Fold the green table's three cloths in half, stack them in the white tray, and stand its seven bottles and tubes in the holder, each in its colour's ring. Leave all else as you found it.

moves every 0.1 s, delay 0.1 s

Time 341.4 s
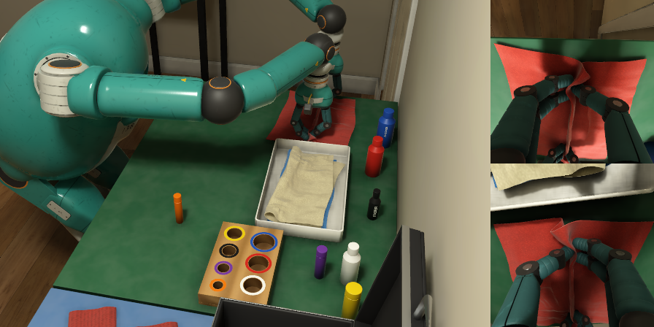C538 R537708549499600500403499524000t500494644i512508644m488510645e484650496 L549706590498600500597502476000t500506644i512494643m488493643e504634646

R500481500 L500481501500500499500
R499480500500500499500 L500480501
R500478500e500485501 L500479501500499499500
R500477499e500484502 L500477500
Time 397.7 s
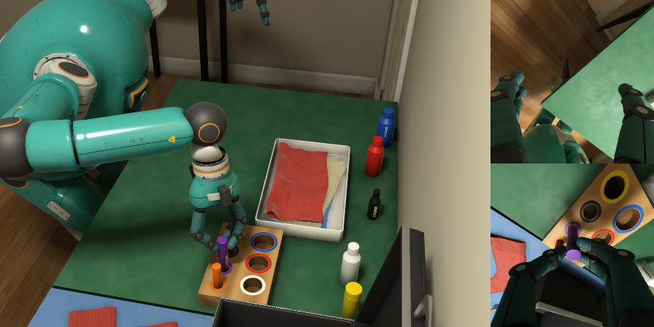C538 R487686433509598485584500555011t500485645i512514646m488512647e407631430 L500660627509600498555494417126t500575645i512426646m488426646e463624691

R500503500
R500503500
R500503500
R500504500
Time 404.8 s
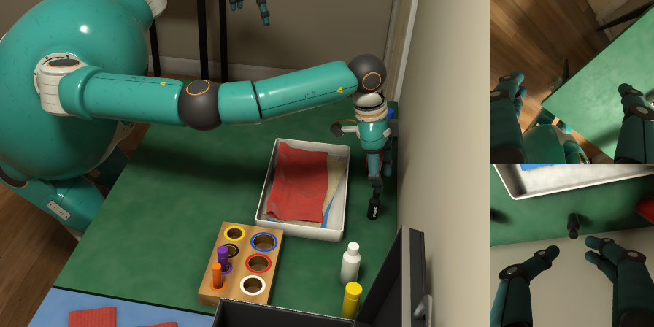C538 R565685476523597493529500596035t500473645i512525646m488526647e477640475 L500660627509600498555494417126t500575645i512426646m488426646e463624691

R499511500
R499511500
R499511500500499500500
R499511500
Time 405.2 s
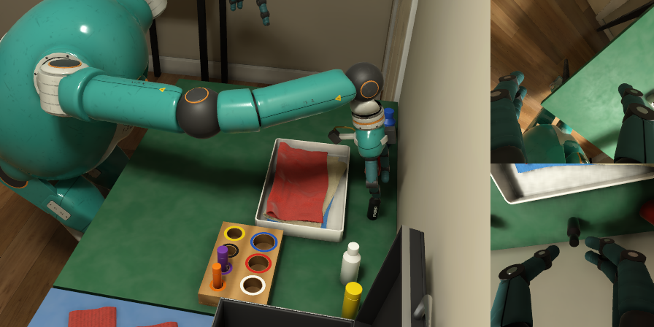C538 R564689476523597493529500596035t500473645i512525646m488526647e477643473 L500660627509600498555494417126t500575645i512426646m488426646e463624691

R500510500
R500508500
R500505500
hold
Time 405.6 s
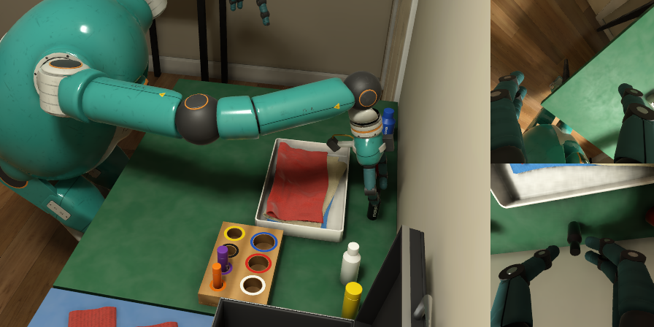C538 R564693476523597493529500596035t500473645i512525646m488526647e476645472 L500660627509600498555494417126t500575645i512426646m488426646e463624691

hold
hold
Rt500505500i500496500m500494499
hold
Rt500505500i500496500m500494500
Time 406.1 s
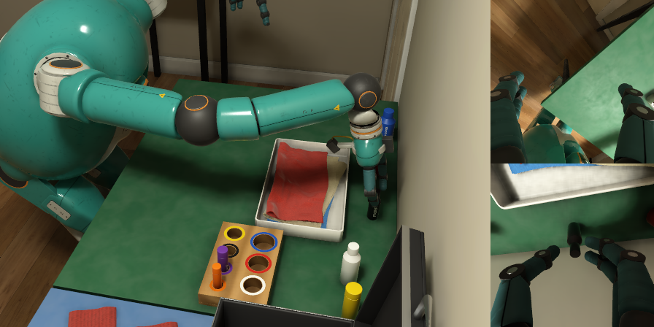C538 R564694476523597493529500596032t500475645i512524646m488524647e476646471 L500660627509600498555494417126t500575645i512426646m488426646e463624691

Rt500505500i500496500m500495500
Rt500505500i500496500m500496500
Rt500505500i500496500m500495500
Rt500505500i500496500m500495500
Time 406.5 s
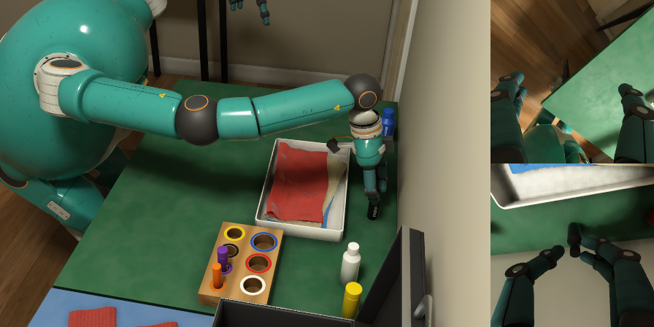C538 R564694476523597493529500596020t500481645i512519646m488518646e476646471 L500660627509600498555494417126t500575645i512426646m488426646e463624691

Rt500505500i500496500m500495500
Rt500505500i500496500m500495500
Rt500505500i500496500m500495500
Rt500505500i500496500m500495500
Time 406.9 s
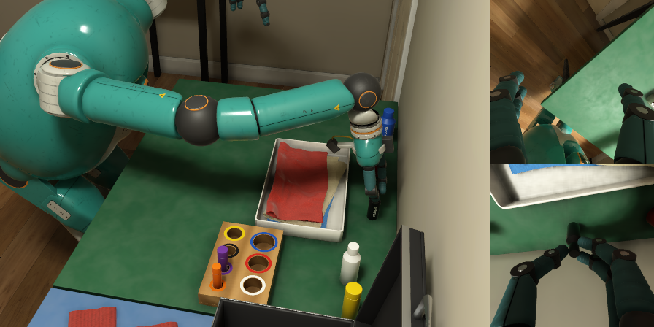C538 R564694476523597493529500596010t500487645i512515646m488512647e476646471 L500660627509600498555494417126t500575645i512426646m488426646e463624691

Rt500500499i500496500m500499500
Rt500499500i500495501
Ri500495500m500500499
Ri500495500
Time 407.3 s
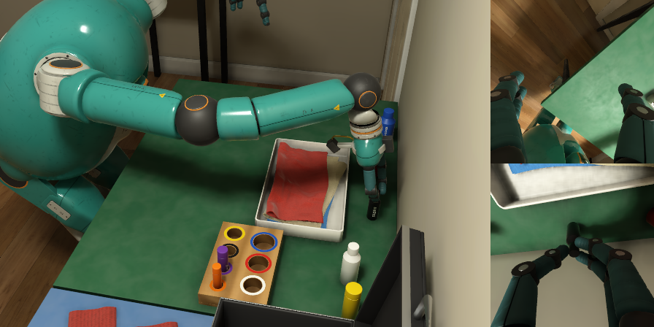C538 R564694476523597493529500596007t500487646i512511647m488512647e476646471 L500660627509600498555494417126t500575645i512426646m488426646e463624691

Rt500503499i500499499m500497499
Rt500507497i500497498m500494498
Rt500510496i500495497m500492498
Rt500507497m500494498
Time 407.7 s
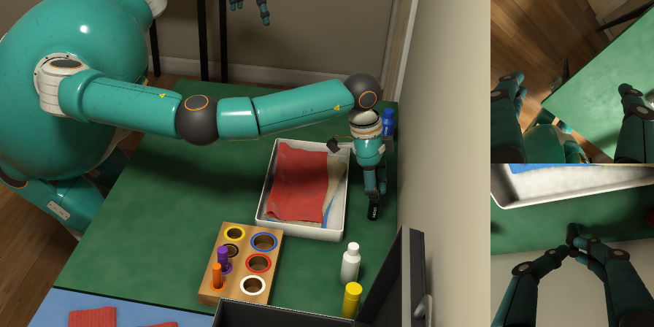C538 R564694476523597493529500596005t500488645i512510647m488510646e476646471 L500660627509600498555494417126t500575645i512426646m488426646e463624691

Rt500505498i500496498m500495498
hold
hold
R500490500500501500500
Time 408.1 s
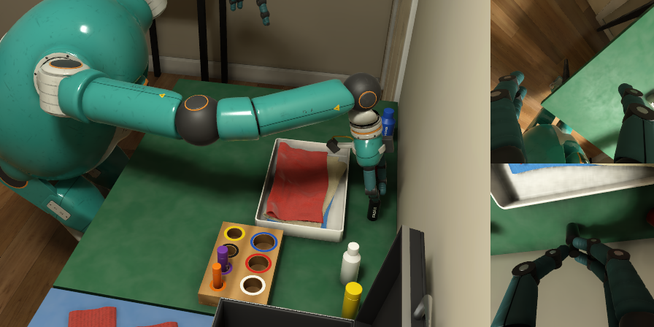C538 R564694476523597493529500596004t500488645i512509646m488510646e476646471 L500660627509600498555494417126t500575645i512426646m488426646e463624691

R499481501
R499477501500501500500
R497479500500502500500
R493480498500504500500
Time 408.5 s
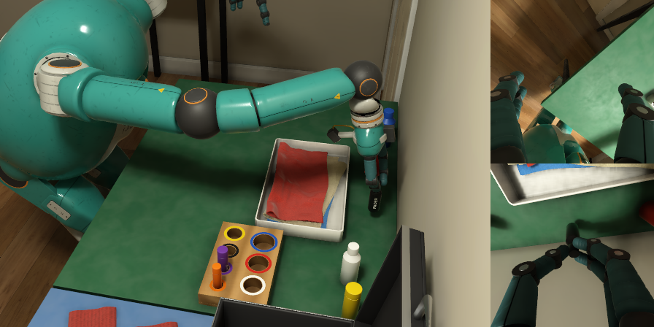C538 R564686476523597493530500595004t500488645i512509646m488510646e476642472 L500660627509600498555494417126t500575645i512426646m488426646e463624691

R486481496501506500500
R479483492501507500500e485491476
R472486489500507500500
R469489488500507501500
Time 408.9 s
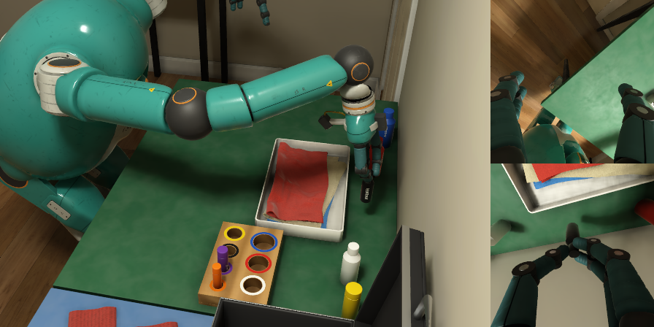C538 R557679473523597491538499592004t500488645i512509646m488510646e473639467 L500660627509600498555493417126t500575645i512426646m488426646e463624691

R469494488501508501500
R471497487501508501500t500506498m500494498
R470499486501507500500t500505498i500497499m500495498
R469499485501507500500
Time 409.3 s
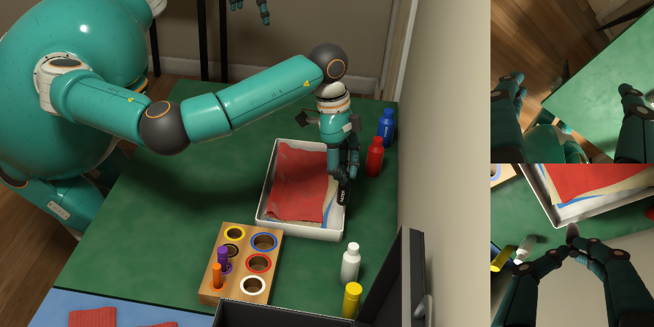C538 R544676468522597489549499587004t500488645i512509646m488510646e463638454 L500660627509600498555494417126t500575645i512426646m488426646e463624691

R468500484501507501500
R468500484501508501500
R468499485501508501500
R468500485500508501500e470495482
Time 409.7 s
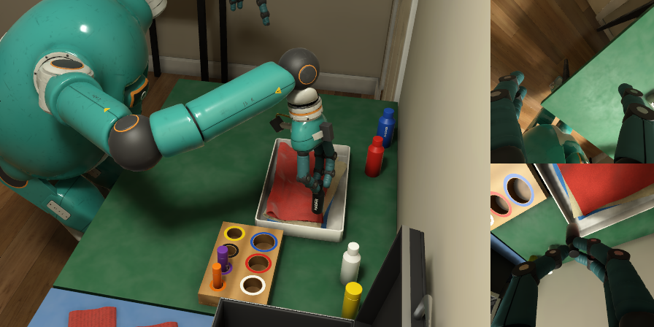C538 R530675461520597488558498581004t500488645i512509646m488510646e452638444 L500660627509600498555493417126t500575645i512426646m488426646e463624691

R468500485500507500500
R468500486501507500500
R468501487501507501500
R468502489501507501500
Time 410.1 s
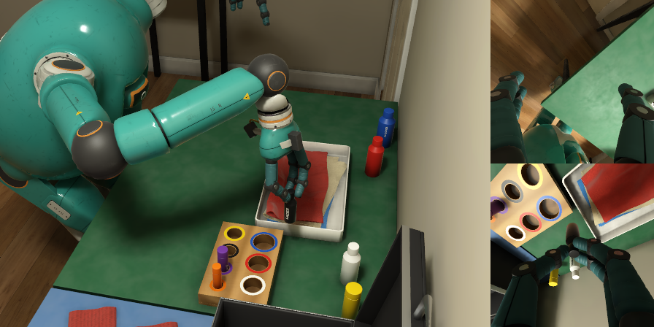C538 R517675455519597486566497575004t500488645i512509646m488510646e439636437 L500660627509600498555494417126t500575645i512426646m488426646e463624691

R468503490501507501500
R469503490501507500500
R470504490500506500500
R472505491500506501500
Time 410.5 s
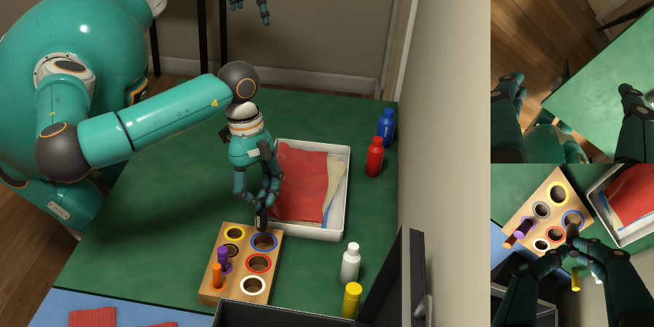C538 R503676450518597485574497567004t500488645i512509646m488510646e426634432 L500660627509600498555493417126t500575645i512426646m488426646e463624691

R475505492501506501500
R479506492501505500500
R483508493501504500500
R485512493500504501500
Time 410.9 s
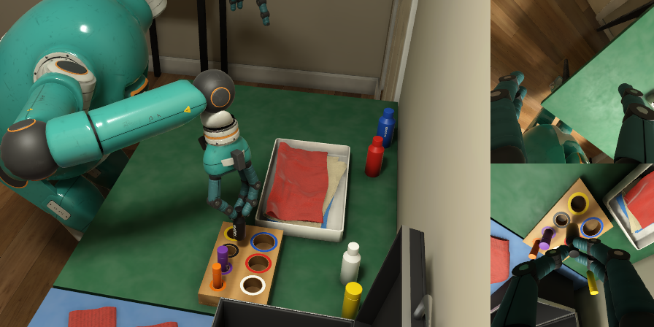C538 R493679446516597485579497562004t500488645i512509646m488510646e414632430 L500660627509600498555494417126t500575645i512426646m488426646e463624691

R489514494500503501500
R494510497
hold
hold
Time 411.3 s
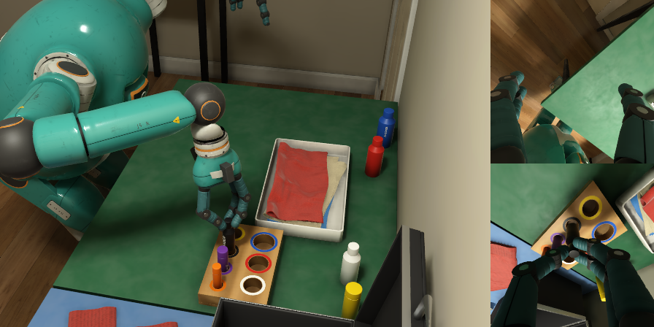C538 R489683444515598484581497559004t500488645i512509646m488510646e409631430 L500660627509600498555494417126t500575645i512426646m488426646e463624691

hold
R500502500i500498499m500494497
R500504500499500499500
R500504500498500499500
R499504500498500500500
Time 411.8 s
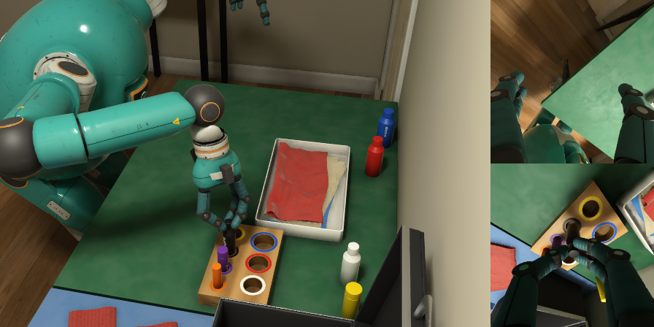C538 R489684444516597483581497559004t500488645i512509646m488510646e409631430 L500660627509600498555494417126t500575645i512426646m488426646e463624691

hold
R500501501
hold
hold
hold
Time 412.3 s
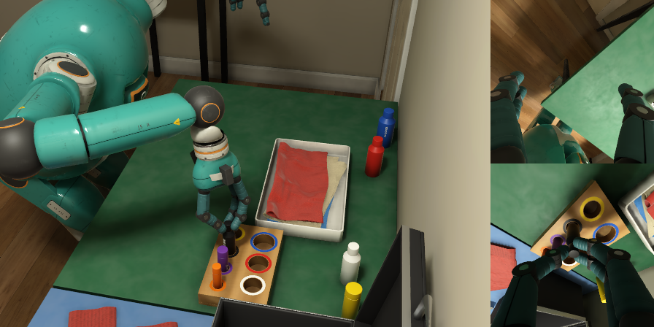C538 R489685445515597482581498559004t500488645i512509646m488510646e409631430 L500660627509600498555494417126t500575645i512426646m488426646e463624691

R499500501
R499501501
R499502500
R499503499
R500503500
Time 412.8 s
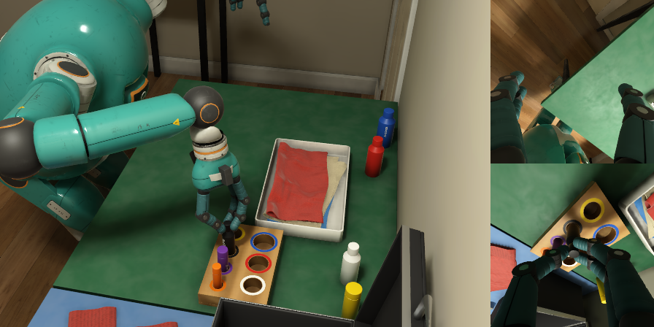C538 R488686445515597482581498559004t500488645i512509646m488510646e409631430 L500660627509600498555494417126t500575645i512426646m488426646e463624691

R500503500
R500504500
hold
hold
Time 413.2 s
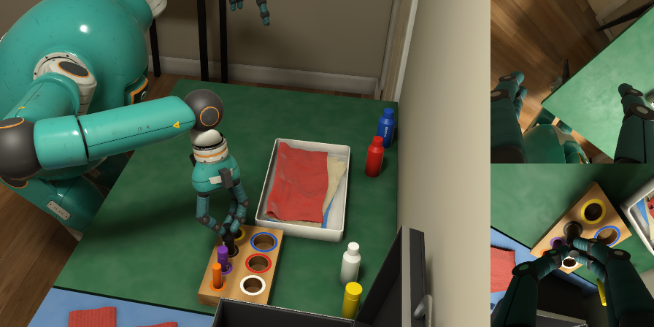C538 R488687445515597482581498559004t500488645i512509646m488510646e408631430 L500660627509600498555494417126t500575645i512426646m488426646e463624691

hold
R500503500
R501506500
R501507500
R501506500
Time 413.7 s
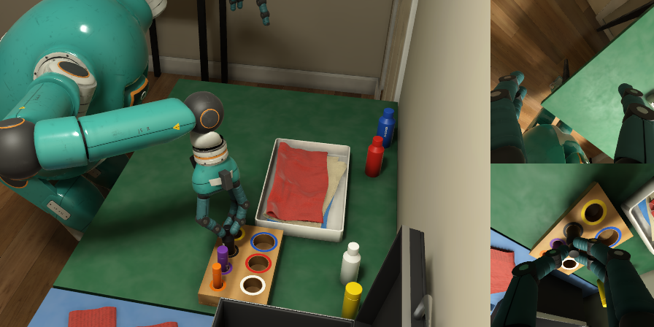C538 R488689445515597482581498559004t500488645i512509646m488510646e408631430 L500660627509600498555494417126t500575645i512426646m488426646e463624691

R500505500
R500505500
R500504500
hold
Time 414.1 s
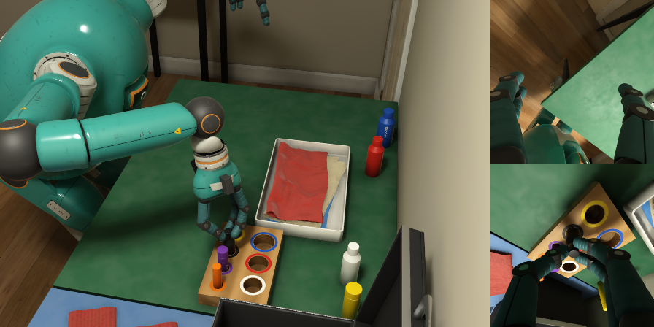C538 R489691445516597482581498559004t500488645i512509646m488510646e409632430 L500660627509600498555494417126t500575645i512426646m488426646e463624691

hold
R500502500t500503499i500499500m500497499
Rt500499500i500499500m500499500
Rt500498500i500502500m500501500
Rt500497500i500503500m500503500
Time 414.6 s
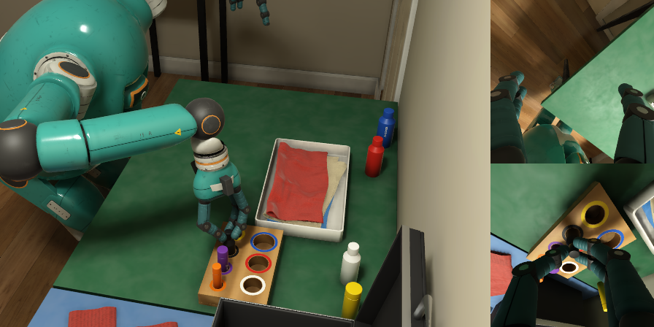C538 R489691445516597482581498559005t500488645i512510646m488510646e409632430 L500660627509600498555494417126t500575645i512426646m488426646e463624691

Rt500496500i500505500m500504500
Rt500492500i500510500m500509500
hold
hold
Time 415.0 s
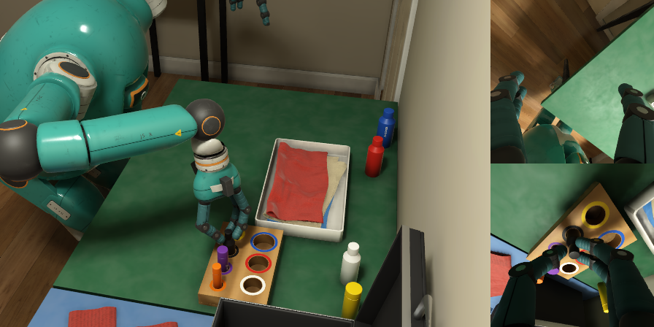C538 R489692445515597482581498559014t500483645i512514646m488514646e409632430 L500660627509600498555494417126t500575645i512426646m488426646e463624691

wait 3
Rm500501500
hold
hold
R500494500
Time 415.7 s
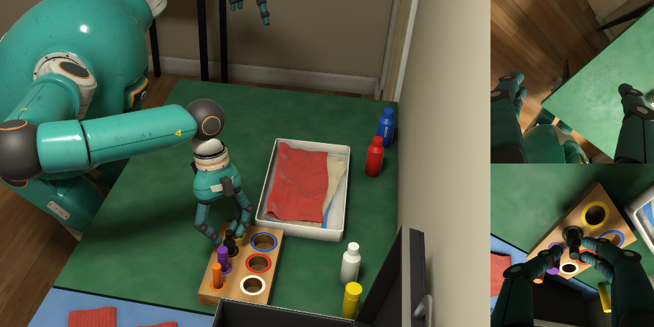C538 R489692445515597482581498559025t500478645i512520646m488520646e409632430 L500660627509600498555494417126t500575645i512426646m488426646e463624691

R499489500
R499485500
R500484500
R500484500
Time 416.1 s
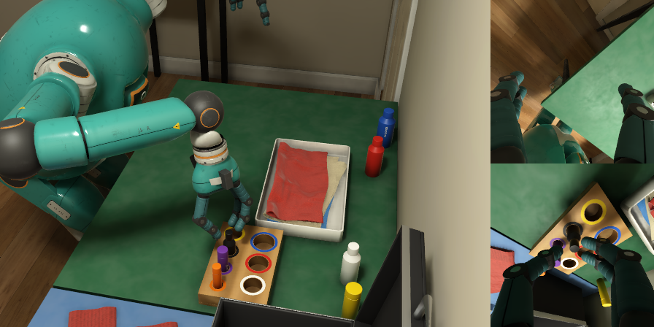C538 R489687445516597482581498559025t500478645i512520646m488520646e408631430 L500660627509600498555494417126t500575645i512426646m488426646e463624691

R500487500
R500492500
hold
hold
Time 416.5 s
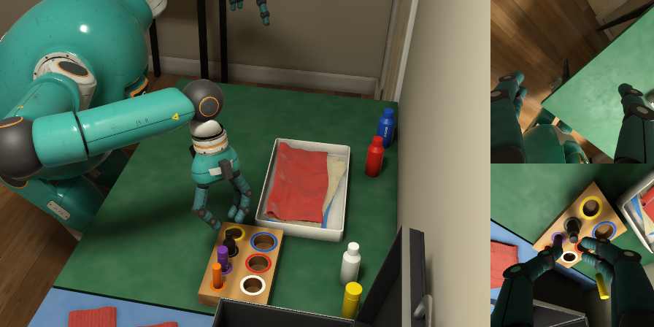C538 R489682445516597482581498559025t500478645i512520646m488520646e409630430 L500660627509600498555494417126t500575645i512426646m488426646e463624691

hold
R508497495499499499500t500491500i500510500m500509500
R517494489499498499500t500487500i500513500m500513500
R523493485499497499500
R526492484498497499500
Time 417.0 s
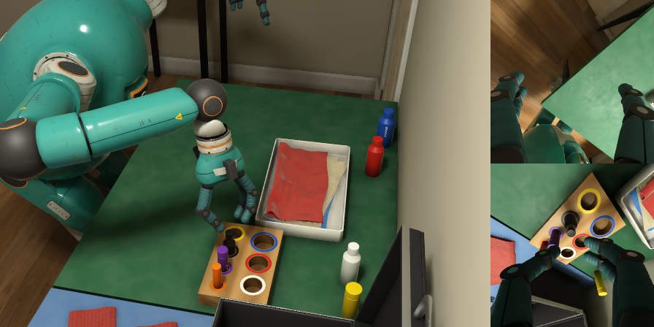C538 R492681443516597482580498560037t500472645i512527646m488526646e411631430 L500660627509600498555494417126t500575645i512426646m488426646e463624691

R528492482498496499500e521505502
R529493481498496499500e523505503
R531494480498496499500e524505504
R532496480498496499500
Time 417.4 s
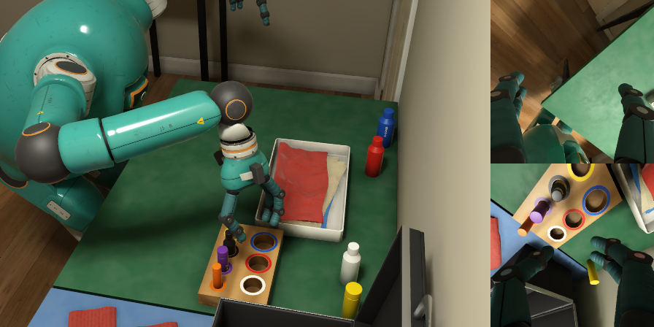C538 R504678435518596480577498564051t500466645i512533646m488533646e420634431 L500660627509600498555494417126t500575645i512426646m488426646e463624691

R533497479498496498500
R533499479498496498500
R534500479498495498500
R533502479498495498500
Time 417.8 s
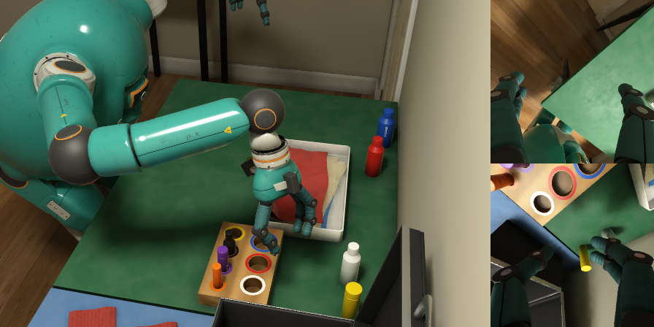C538 R518677426521596480573499569051t500466645i512533646m488533646e432637434 L500660627509600498555494417126t500575645i512426646m488426646e463624691

R532503480498496498500
R531504480498497499500
R529505482498497499500
R527505483498496498500
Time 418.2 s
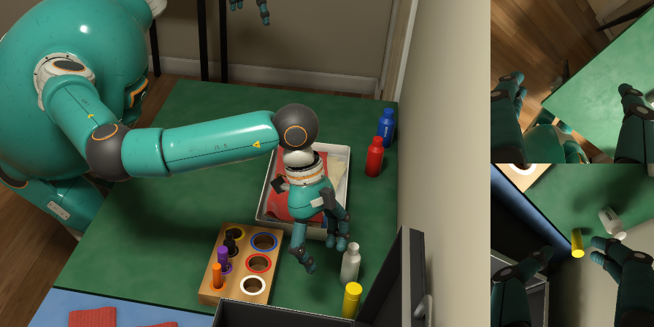C538 R532678417524595479568499573051t500466645i512533646m488533646e445640440 L500660627509600498555494417126t500575645i512426646m488426646e463624691

R524505484498497498500
R521505486498498498500
R512503492
R504501497
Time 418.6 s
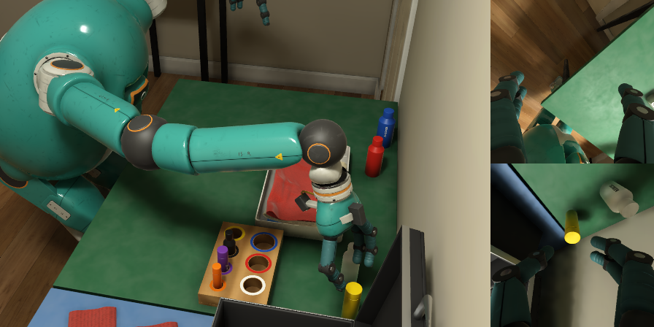C538 R542681411526594478565500576051t500466645i512533646m488533646e458640448 L500660627509600498555494417126t500575645i512426646m488426646e463624691

R500500499499500500500
R500500500
hold
R500503500
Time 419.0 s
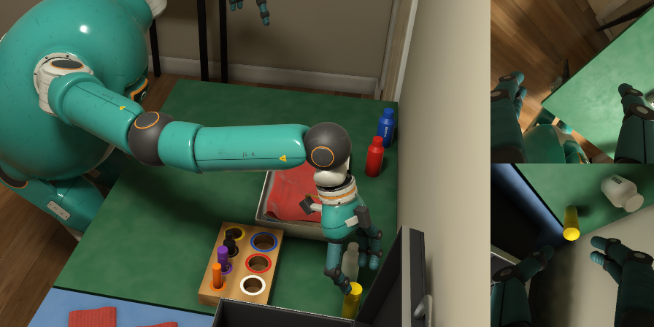C538 R543681410526594477564500577051t500466645i512533646m488533646e459640449 L500660627509600498555494417126t500575645i512426646m488426646e463624691

R499507499
R499510499
R499512499
R500512499500499500500
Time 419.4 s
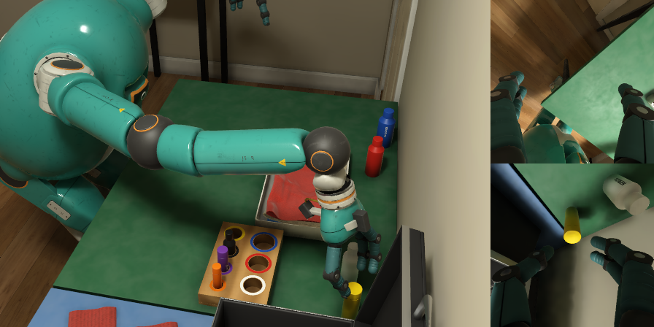C538 R543684410526594477564500577051t500466645i512533646m488533646e458642449 L500660627509600498555494417126t500575645i512426646m488426646e463624691

R500513499
R500513500
R500512500
R500510500
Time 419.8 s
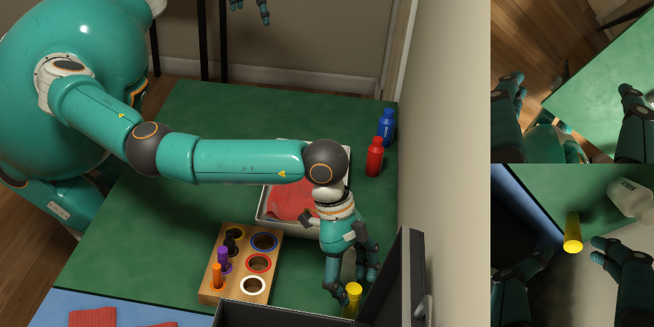C538 R543689410527594478564500577051t500466645i512533646m488533646e457645447 L500660627509600498555494417126t500575645i512426646m488426646e463624691

R500508500
R500505500
hold
hold
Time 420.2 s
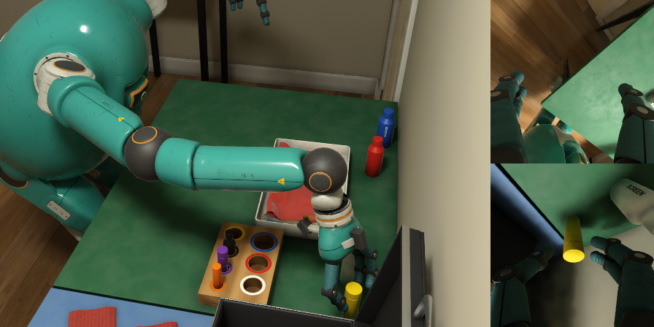C538 R543693410527594478564500577051t500466645i512533646m488533646e457646447 L500660627509600498555494417126t500575645i512426646m488426646e463624691

hold
Rt500505500i500496500m500496500
hold
Ri500496500
Rt500505500i500496500m500496500
Rt500505500i500496500m500496500
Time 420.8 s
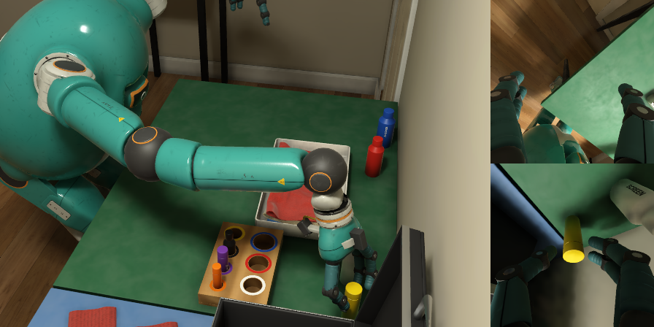C538 R543693410527594478564500577043t500470645i512530646m488530646e457646447 L500660627509600498555494417126t500575645i512426646m488426646e463624691

Rt500505500i500496500m500496500
Rt500505500i500496500m500496500
Rt500505500i500496500m500496500
Rt500505500i500496500
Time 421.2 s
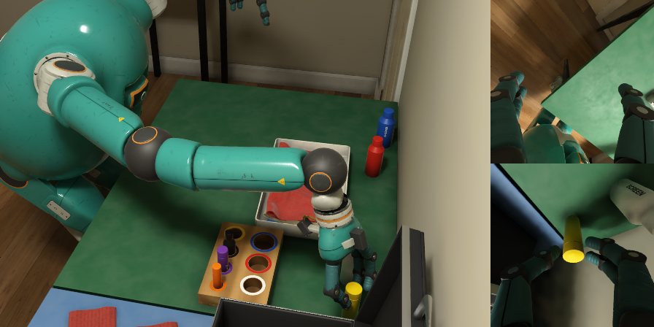C538 R543693410527594478564500577033t500476645i512525646m488525646e457646447 L500660627509600498555494417126t500575645i512426646m488426646e463624691

Rt500505500i500496500m500496500
Rt500505500i500496500
Rt500505500i500496500m500496500
Rt500499500i500501500
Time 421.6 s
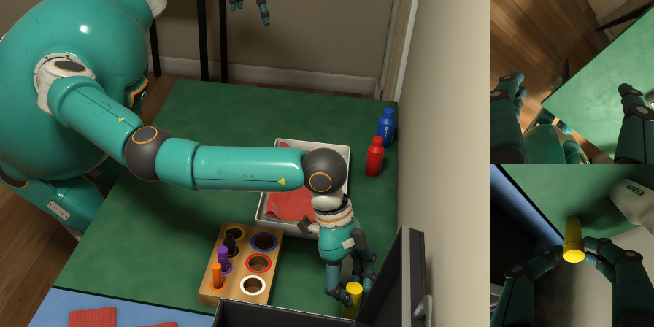C538 R543693410527594478564500577024t500481645i512522646m488522646e457646447 L500660627509600498555494417126t500575645i512426646m488426646e463624691

Rt500499500m500496501
hold
Rm500496500
Rm500495500
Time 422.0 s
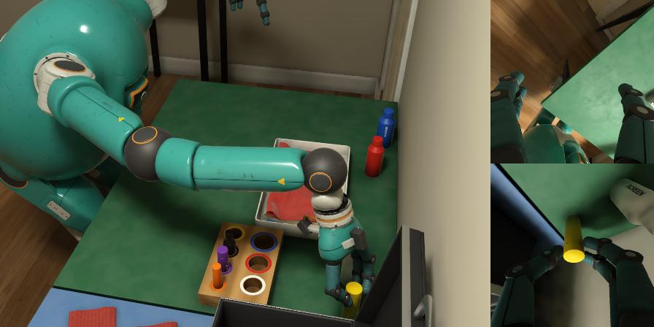C538 R543693410527594478564500577024t500480646i512523646m488518647e457646447 L500660627509600498555494417126t500575645i512426646m488426646e463624691

Rt500502499m500498499
Rt500506498i500497499m500497499
Rm500498499
Rt500504499
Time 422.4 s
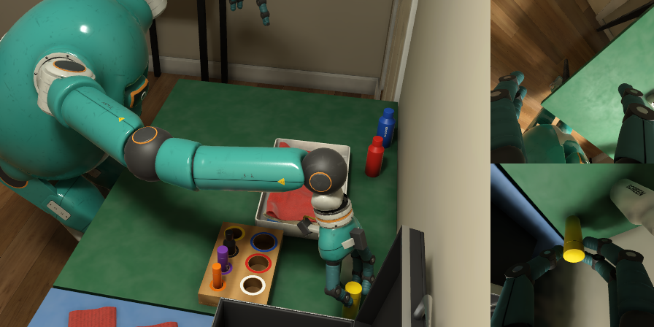C538 R543693410527594478564500577021t500482645i512522646m488517647e457646447 L500660627509600498555494417126t500575645i512426646m488426646e463624691

Rt500504499m500497499
Ri500496500m500496499
Rt500505498i500496499m500495498
hold
R499495500i500496499
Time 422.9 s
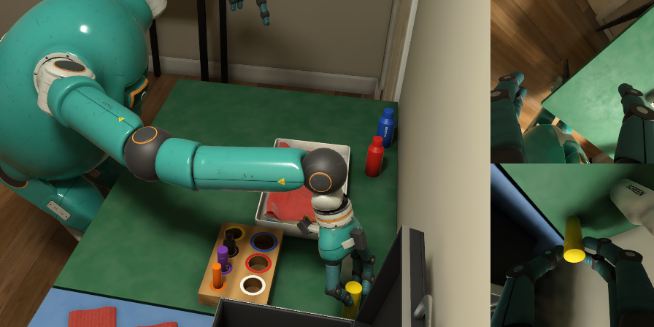C538 R543693410527594478564500577020t500482645i512522646m488517646e457646447 L500660627509600498555494417126t500575645i512426646m488426646e463624691

R498487499e500491500
R497481500500501500500e499488500
R495480502e496487497
R491482505501501500500e490492493
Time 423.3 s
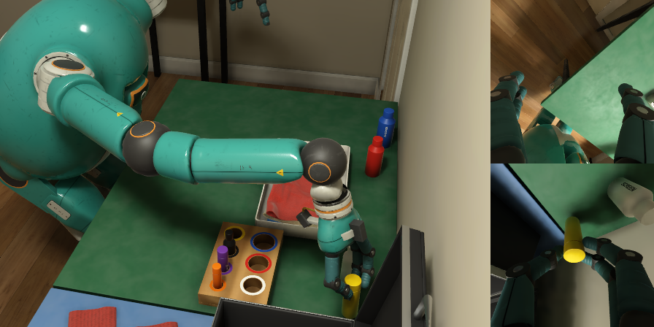C538 R542687410526594477564500577020t500482645i512522646m488516646e456643447 L500660627509600498555494417126t500575645i512426646m488426646e463623691

R486483508501502500500e484495488
R482485512e478494485
R477488517500502501500
R475490521500502501500
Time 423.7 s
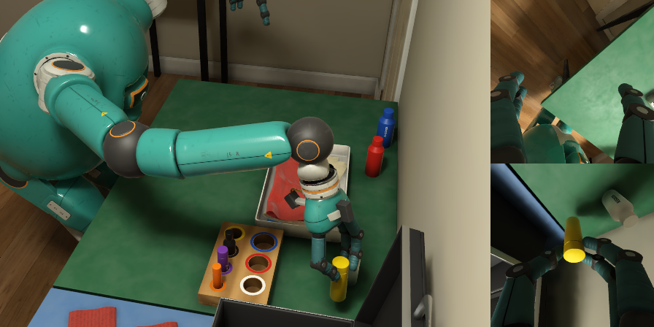C538 R536680414526594477566500575020t500482645i512522646m488516646e450640442 L500660627509600498555494417126t500575645i512426646m488426646e463624691

R474493522501502500500t500506499i500495499m500496499
R475496522501503500500t500507498m500495499
R477498523501503501500i500494499
R478500525501502501500
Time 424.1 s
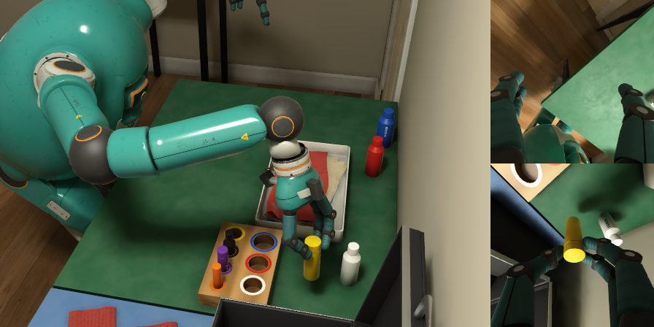C538 R525677423525594476569500573020t500482645i512522646m488516646e438638436 L500660627509600498555494417126t500575645i512426646m488426646e463624691

R478500526501502501500t500505498i500495498
R478500526501503501500
R478500526500503500500i500496499m500496499
R479500526500502500500
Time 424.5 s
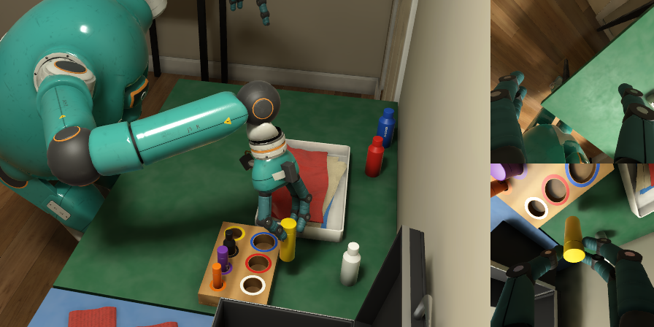C538 R515677434524594476571500570020t500482645i512521646m488516647e430637433 L500660627509600498555494417126t500575645i512426646m488426646e463624691

R479500525501502501500
R478500524501503501500
R478501523
R478502522501502500500
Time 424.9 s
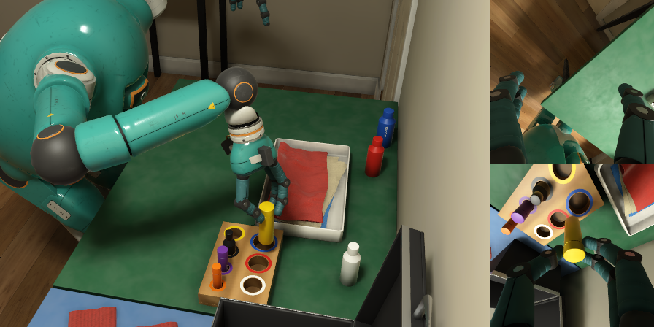C538 R506677445523594476574499567020t500482645i512522646m488516647e425635431 L500660627509600498555494417126t500575645i512426646m488426646e463624691

R479503520501502500500
R480504517500502501500
R482505514500502501500
R484507510
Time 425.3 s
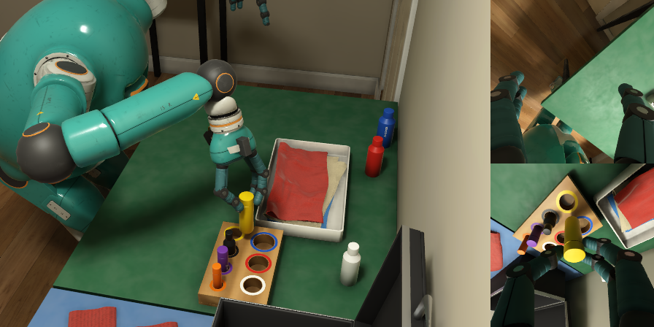C538 R497678453522594475576499565020t500482645i512522646m488516647e420634431 L500660627509600498555494417126t500575645i512426646m488426646e463624691

R485511507501501500500
R489510504
R495505502
R499502501
